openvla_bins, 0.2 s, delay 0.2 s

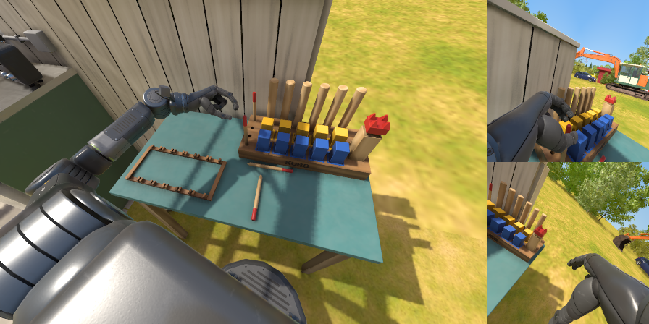R 495 74 259, 8 45 89, 26 -87 41, 96, tips 15 -12 123, 23 106 124, 6 106 125, -10 40 67, -21 39 60. L -40 -165 591, 83 51 22, -49 86 -15, 25, tips 15 -26 125, 23 -67 125, 6 -66 126, -10 -40 66, -21 -39 59. Base. Head 31 50. Camera 602, -3 -59 -80

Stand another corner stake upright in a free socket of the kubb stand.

128 128 128 128 128 128 255 128 128 128 128 128 128 128 128 128 128 128 128 128 128 128 134 148 127 145 127 151 68 128 128 128 128 128 128 128 128 128 128 128 128 128 128 128 128 128 128 128 128
